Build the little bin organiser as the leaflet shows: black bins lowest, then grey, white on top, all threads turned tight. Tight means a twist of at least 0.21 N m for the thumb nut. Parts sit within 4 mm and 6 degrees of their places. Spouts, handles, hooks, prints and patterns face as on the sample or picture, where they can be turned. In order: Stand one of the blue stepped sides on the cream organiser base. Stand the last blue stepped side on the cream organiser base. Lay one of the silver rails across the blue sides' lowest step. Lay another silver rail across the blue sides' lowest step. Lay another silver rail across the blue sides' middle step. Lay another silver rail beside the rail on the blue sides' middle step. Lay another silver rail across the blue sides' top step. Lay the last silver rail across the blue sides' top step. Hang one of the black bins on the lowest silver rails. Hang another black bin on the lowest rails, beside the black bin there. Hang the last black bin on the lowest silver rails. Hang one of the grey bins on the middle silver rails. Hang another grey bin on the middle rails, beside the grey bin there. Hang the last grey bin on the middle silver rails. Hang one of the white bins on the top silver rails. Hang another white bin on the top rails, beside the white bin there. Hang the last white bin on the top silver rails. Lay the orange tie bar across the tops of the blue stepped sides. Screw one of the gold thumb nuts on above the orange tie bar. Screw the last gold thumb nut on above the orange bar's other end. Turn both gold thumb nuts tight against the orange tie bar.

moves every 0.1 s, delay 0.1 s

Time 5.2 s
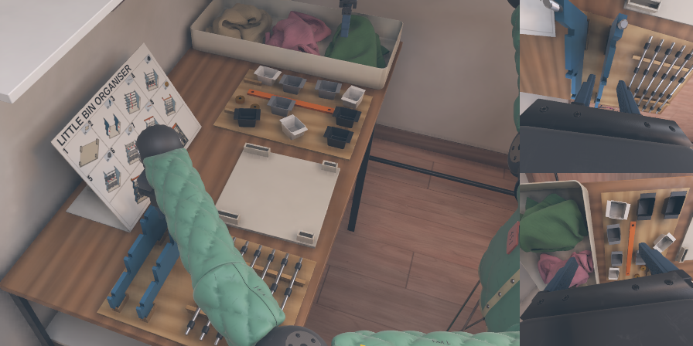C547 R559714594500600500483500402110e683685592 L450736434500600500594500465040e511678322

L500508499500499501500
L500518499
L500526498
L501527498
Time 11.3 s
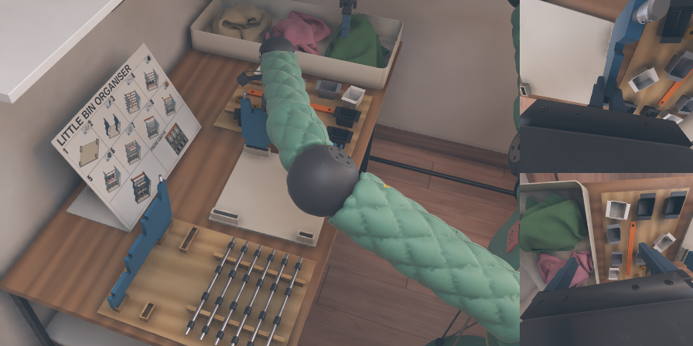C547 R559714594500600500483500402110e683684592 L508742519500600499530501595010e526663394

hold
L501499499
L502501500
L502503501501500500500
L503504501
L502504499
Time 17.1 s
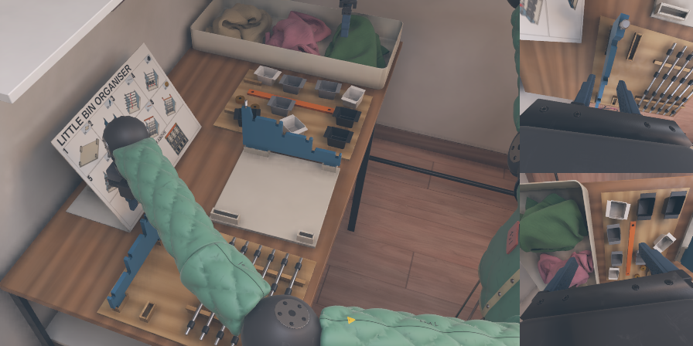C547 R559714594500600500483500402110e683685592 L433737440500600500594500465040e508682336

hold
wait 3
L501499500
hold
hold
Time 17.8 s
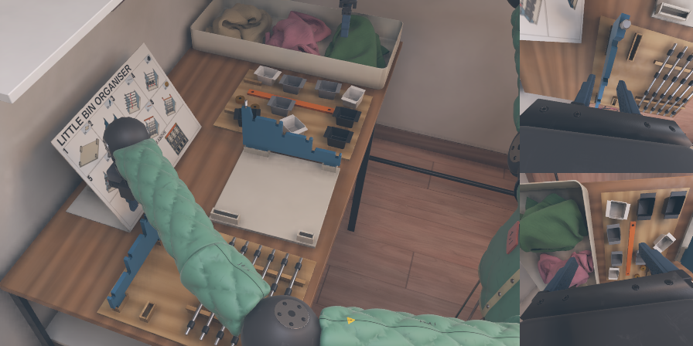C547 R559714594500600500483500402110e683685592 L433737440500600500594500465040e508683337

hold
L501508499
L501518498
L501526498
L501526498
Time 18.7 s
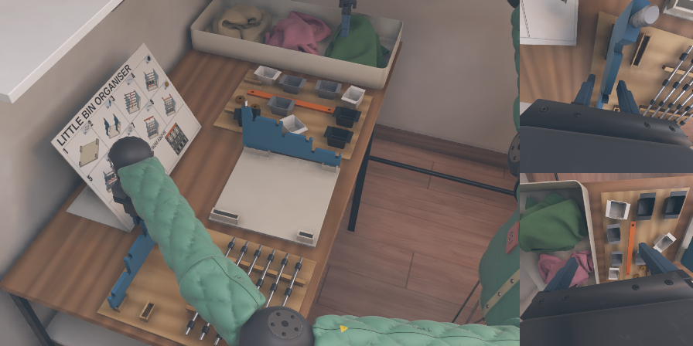C547 R559714594500600500483500402110e683685592 L433751440500600500594500465040e507689336

hold
L501499499500500500460
hold
hold
hold
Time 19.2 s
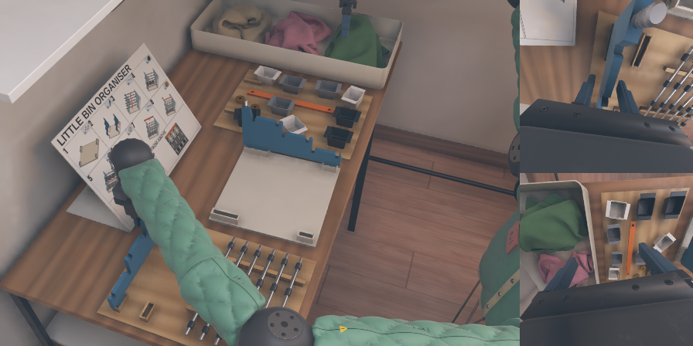C547 R559714594500600500483500402110e683685592 L433751440500600500594500465019e507690336

hold
hold
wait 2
L501488499
L502479499500499500500
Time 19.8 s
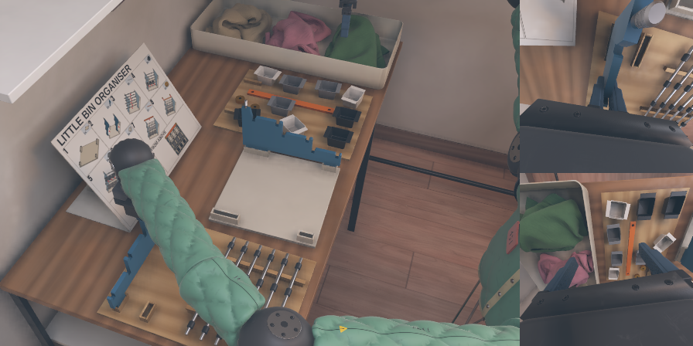C547 R559714594500600500483500402110e683685592 L433751440500600500594500465010e507689336

L507473501500495500500
L513475503500490500500e502489509
L519479505500486500500e503487506
L522485506500483500500
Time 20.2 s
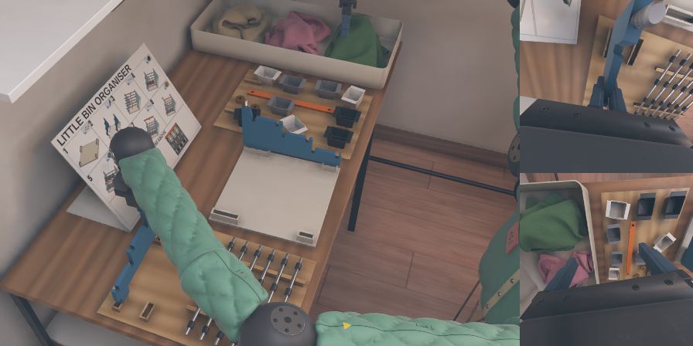C547 R559714594500600500483500402110e683685592 L436741441500600500597500474010e508683335

L523490506500481500500
L523492506500481500500
L523493506500482500500
L524493507500481500500
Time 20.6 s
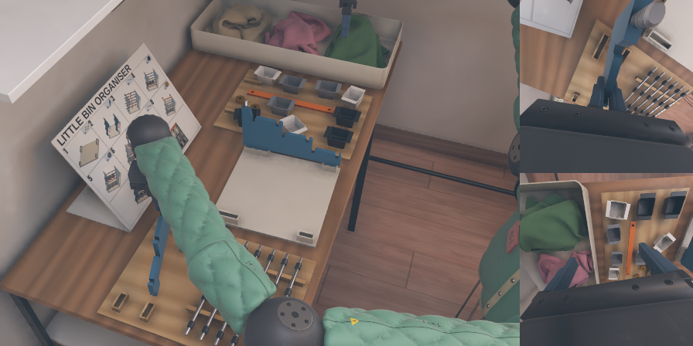C547 R559714594500600500483500402110e683685592 L446738445500600500600500501010e509679334

L523493507500481500500
L524494507500481500500
L524495506500481500500
L523495506500482500500
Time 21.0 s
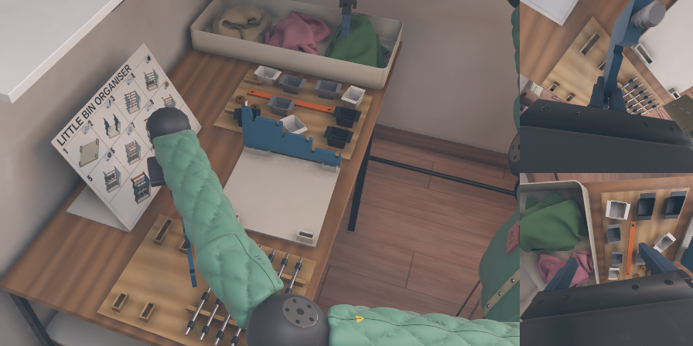C547 R559714594500600500483500402110e683685592 L455736448500600500596500528010e511675333

L523495506500482500500e503491508
L523496507500482500500
L524496507500481500500
L524497507500481500500
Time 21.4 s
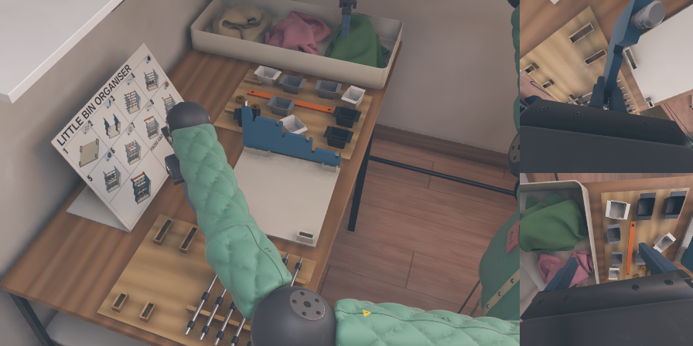C547 R559714594500600500483500402110e683685592 L465735451500600500585500553010e512670334

L523497506500482500500
L523498506501481499500
L523497507501481500500
L524499507500481500500
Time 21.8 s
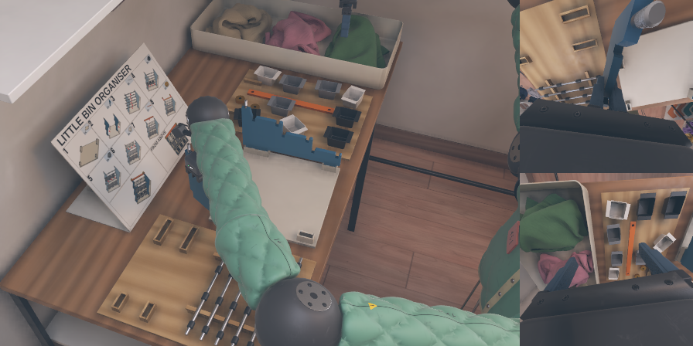C547 R559714594500600500483500402110e683685592 L474735455501600500567499574010e514666334

L524499507500482500500
L523501506500482500500
L521502505500483500500
L519504505500485499500e502495513
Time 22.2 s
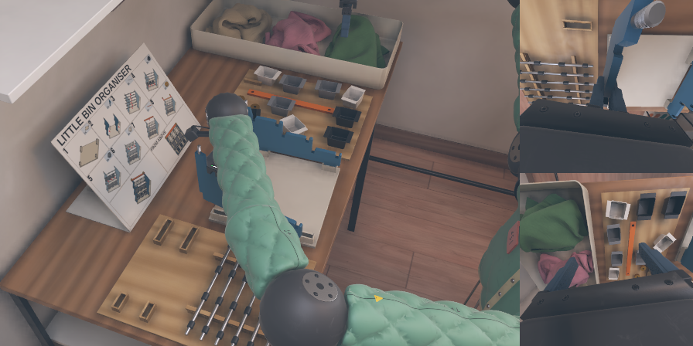C547 R559714594500600500483500402110e683685592 L483736458500600500545500589010e515662336

L514507504500489499500e500499512
L509510502500493500500
L505511500500496500500
L502510499
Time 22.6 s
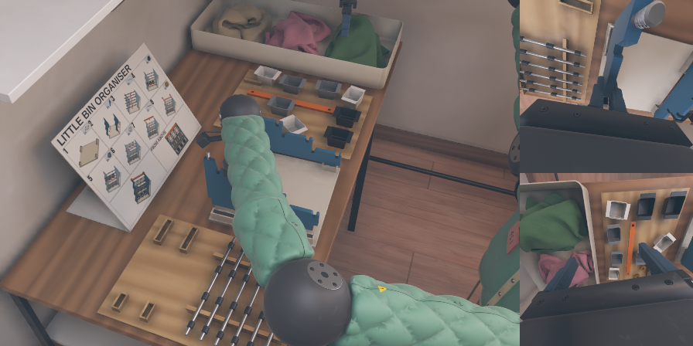C547 R559714594500600500483500402110e683685592 L488740460500600500531500595010e516661337

L501505499
L501501499
hold
hold
hold
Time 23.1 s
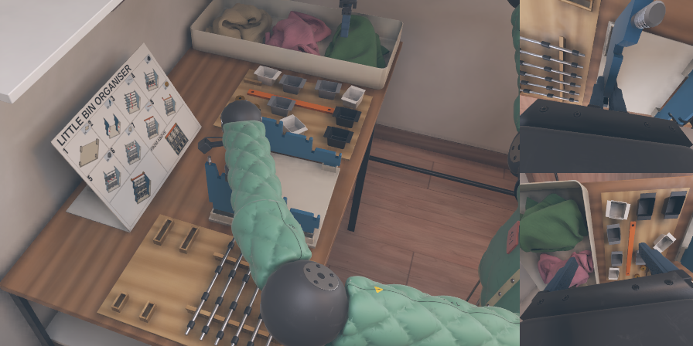C547 R559714594500600500483500402110e683685592 L489742460501600500531500595010e515662338

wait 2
L501499498
L500501497
L499503497
L499504497500500501500
L500504498
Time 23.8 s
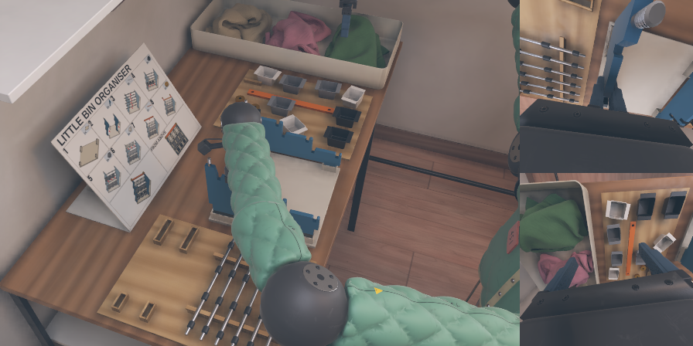C547 R559714594500600500483500402110e683685592 L488744459501600500531500595010e515663337

L501504499
L501504499
L501504499
L501504498
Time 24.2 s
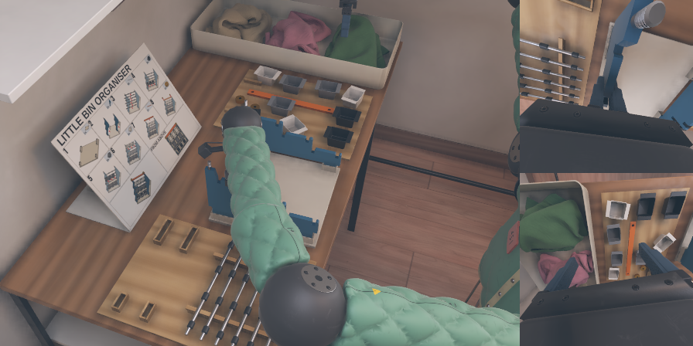C547 R559714594500600500483500402110e683685592 L488746459500600500531500595010e514664337

L501504499
L500504499
L501504499
L501504498500500500526
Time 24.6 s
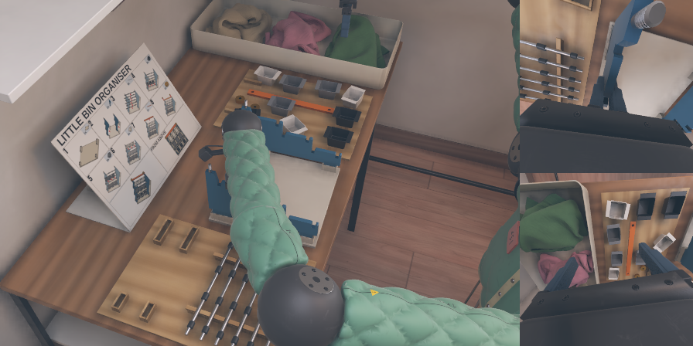C547 R559714594500600500483500402110e683685592 L488749459500600500531500595010e514665338

L501502498
hold
L501499499
hold
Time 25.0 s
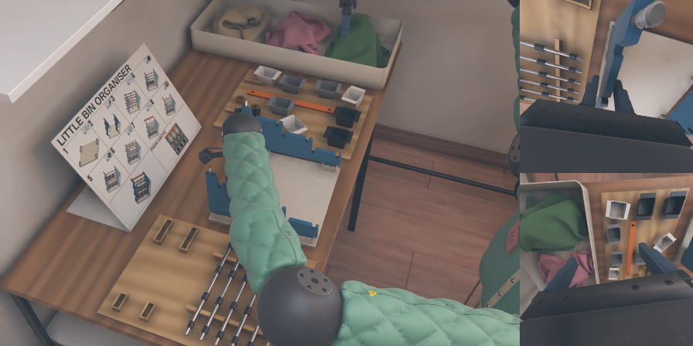C547 R559714594500600500483500402110e683685592 L488750459500600500531500595036e514666338

hold
hold
hold
hold
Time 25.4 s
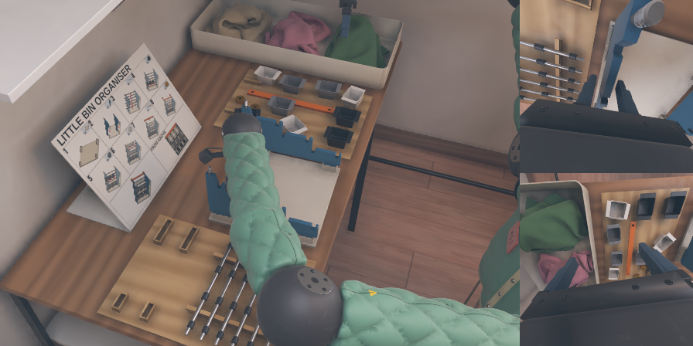C547 R559714594500600500483500402110e683685592 L488750459500600500531500595036e514666338

L501488499
L501477499
L501467498
L501463496500502500500
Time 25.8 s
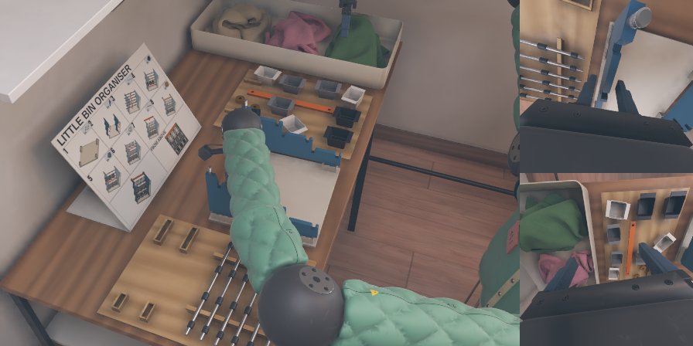C547 R559714594500600500483500402110e683685592 L488745459500600500531500595036e515663337

L504465488500508500500e505490494
L508473480500515500500e504494486
L510484475500519500500e501501481
L510493473500520500500e499506479
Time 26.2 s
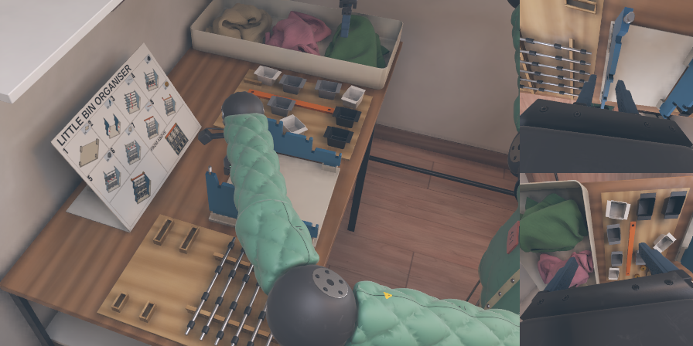C547 R559714594500600500483500402110e683685592 L490732454500600500545500589036e518659329

L509501474500519500500e498509480
L510504473500520500486
L510505473500520499500
L510506473500520500500
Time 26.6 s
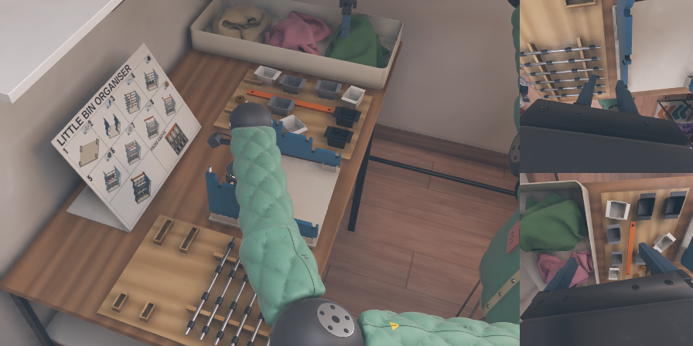C547 R559714594500600500483500402110e683685592 L494733443500600500568500573036e518662318

L510508473500520500500
L510509473500520500500
L510509474500519500500
L510511473500520500500e501512480
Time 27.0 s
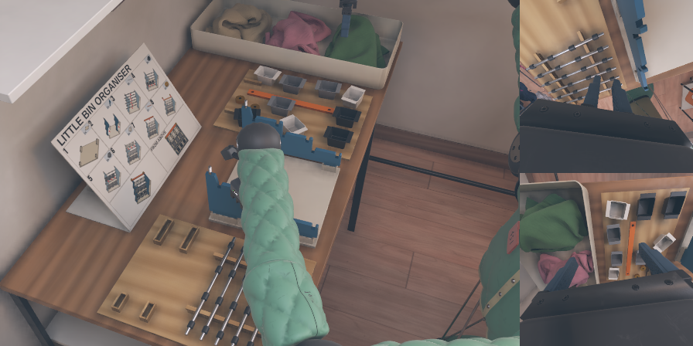C547 R559714594500600500483500402110e683685592 L498737432499600500586500550022e519667306

L510511473500520500500
L510512473500520500500
L510513474500519499500
L510514473500520499500
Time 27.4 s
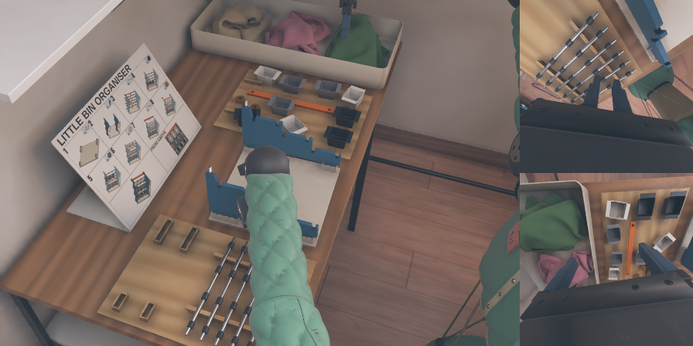C547 R559714594500600500483500402110e683685592 L502742421500600500597500524022e521672295

L510515473500520500500
L510515474500519500500
L510517474500519500500e504515482
L510518474500519500500e505514481
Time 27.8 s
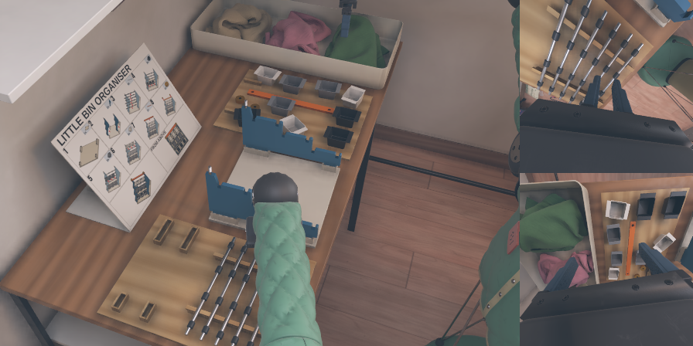C547 R559714594500600500483500402110e683685592 L506749411500600500600500495022e523678285

L509518475500518500500e505515482
L508519477500516500500e504516484
L507520483500513500500e502515489
L505519489500508500500
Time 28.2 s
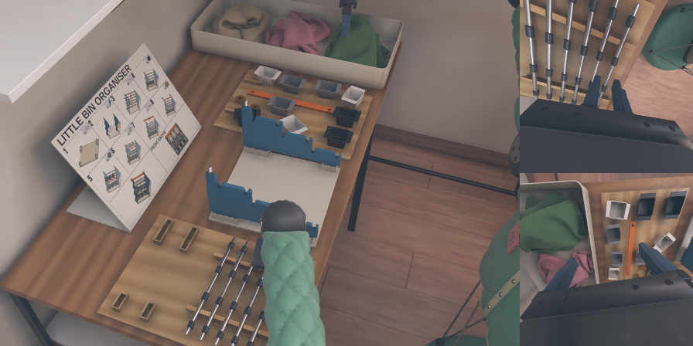C547 R559714594500600500483500402110e683685592 L509757401500600501595500470022e526684276

L503516494500504500500
L501512497
L501507499
hold
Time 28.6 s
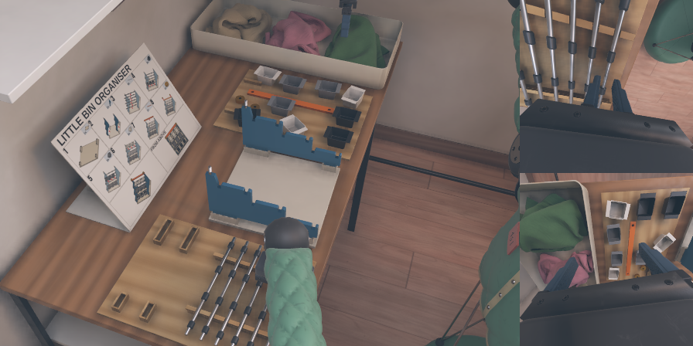C547 R559714594500600500483500402110e683685592 L510764399500600501594500465022e526687275

hold
hold
L500507499
L500516499499500500500
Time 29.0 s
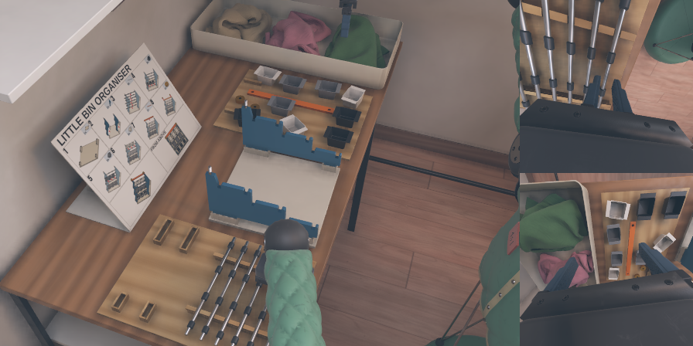C547 R559714594500600500483500402110e683685592 L510765399500600500594500465022e525688275

L500518499
L501514499
L501507499
hold
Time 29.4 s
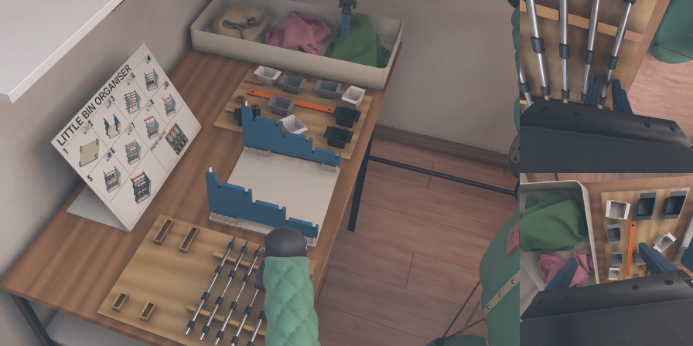C547 R559714594500600500483500402110e683685592 L510772399500600499594500465022e524691276

hold
L501499499500500500478
hold
hold
hold
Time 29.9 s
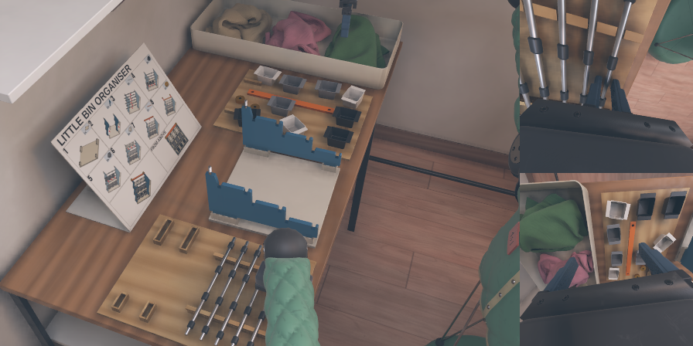C547 R559714594500600500483500402110e683685592 L510772399500600499594499465007e524691276

hold
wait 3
L501489499e499494504
L501478501e500489504
L504468510e498483509
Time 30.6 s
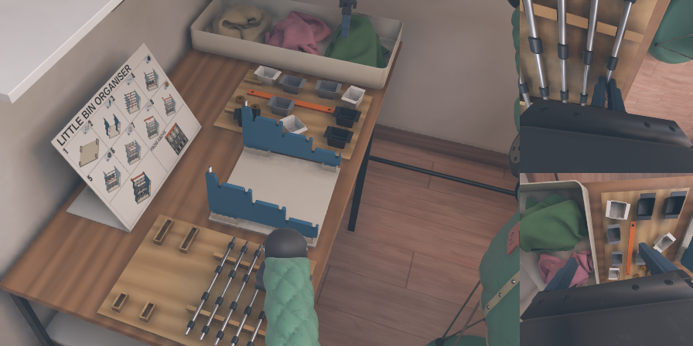C547 R559714594500600500483500402110e683685592 L510769399500600499594500465007e525688276

L509462520
L513463531
L516470538
L518476544500499500500e484484546
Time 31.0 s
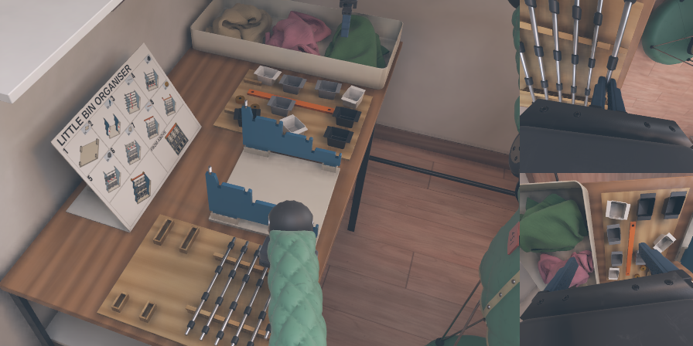C547 R559714594500600500483500402110e683685592 L514755409500600499594500465007e521680287

L519480546e485483549
L520484547e486486552
L520487547501499500500e487490552
L521489549e488491555
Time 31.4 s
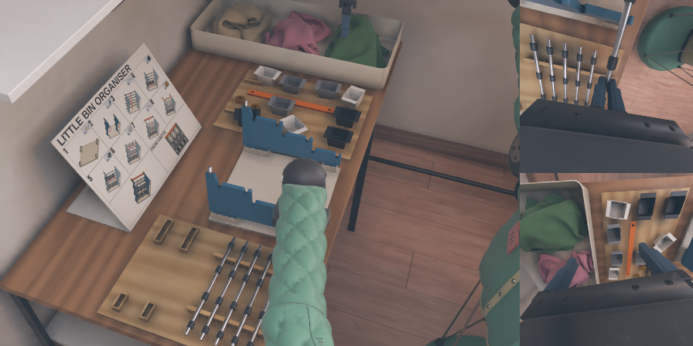C547 R559714594500600500483500402110e683685592 L521748429500600499594499466007e516673307

L520491549500499500500e490492557
L521494550e491495559
L521497550501499500500e493498558
L520499548501499500500e495500556
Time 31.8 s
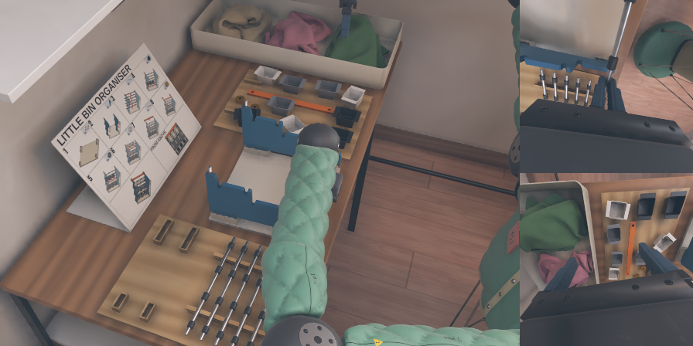C547 R559714594500600500483500402110e683685592 L529745450500600498594499467007e513669330

L520502548e497502557
L518505544
L516509536500499500500
L512513525
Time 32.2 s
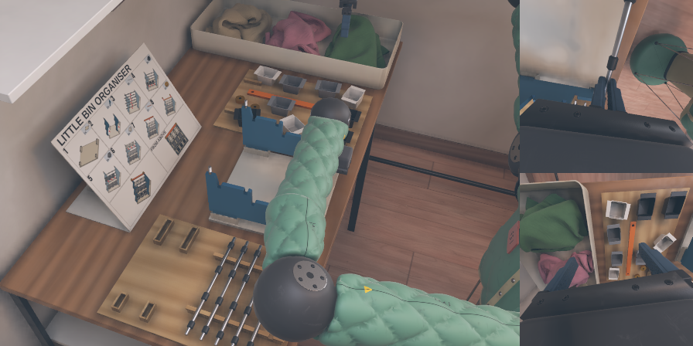C547 R559714594500600500483500402110e683685592 L537747470501600499595499468007e512670350

L506515513
L503514504
L501511500
L501506499
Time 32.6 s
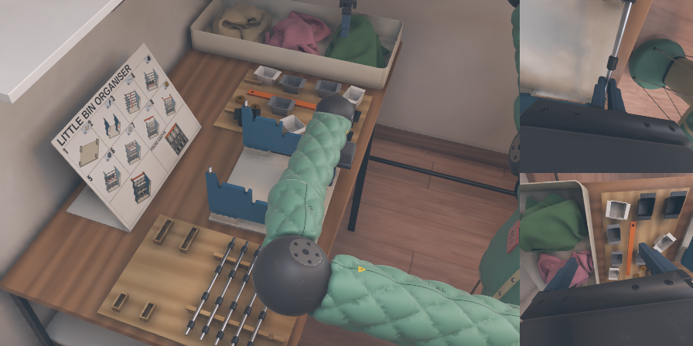C547 R559714594500600500483500402110e683684592 L539754476501600499595499469007e511673355

hold
hold
hold
hold
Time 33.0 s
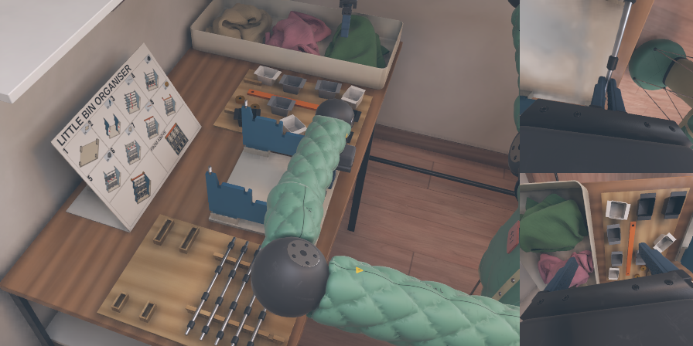C547 R559714594500600500483500402110e683685592 L539755476501600499595499469007e511673356

hold
L500498498
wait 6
L501505499501500501500
L501511499
